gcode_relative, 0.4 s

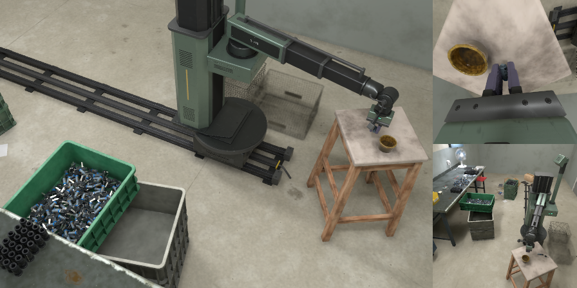R 754 -164 704, 0 0 -100, -100 3 0, 14. Camera 703 -1642 2090, -28 59 -75, 90 44 1

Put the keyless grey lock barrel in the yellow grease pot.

G91 G1 X65.5 Y-18.1 Z-0.3 A0.0 B0.0 C0.0 S0.0
